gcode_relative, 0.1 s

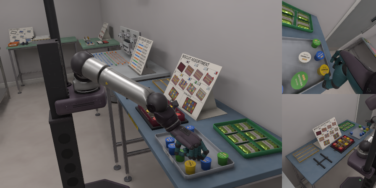R 343 -654 911, 0 0 -100, 72 -70 0, 27, tips 17 18 107, 16 76 107, 6 44 74, -10 40 66, -22 39 60. Base. Camera -21 -1389 1460, 25 91 -34, 95 -29 -7

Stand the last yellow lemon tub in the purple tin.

G91 G1 X-0.4 Y0.3 Z0.0 A0.0 B0.0 C0.0 S27.8
